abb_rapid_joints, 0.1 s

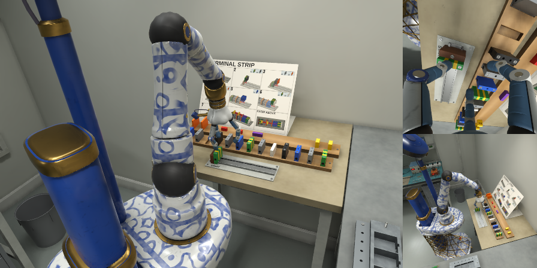R joints -42 18 -15 119 1 42 19, 415 175 73, 6 -4 -100, 99 13 6, 74, tips 0 -46 147, 39 23 147, -39 22 147. Torso joints 479. Base. Camera -259 -495 675, 56 65 -51, 72 -68 -9
MoveAbsJ [-41.8,17.6,-15.0,118.6,1.0,42.2,19.5], vmax, fine, tool0;
g_MoveTo 74.4;
Set_thumb [0.0,-46.1,147.5];
Set_index [38.8,22.5,147.0];
Set_middle [-38.8,22.2,147.1];
Set_torso [478.7];
Set_base [0.0,0.0,0.0];

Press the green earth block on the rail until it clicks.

MoveAbsJ [-51.3,21.0,-19.5,112.3,-7.6,47.4,36.4], vmax, fine, tool0;
g_MoveTo 86.2;
Set_thumb [0.0,-53.8,147.7];
Set_index [42.4,24.3,146.9];
Set_middle [-42.3,24.6,147.0];
Set_base [0.2,0.0,0.0];
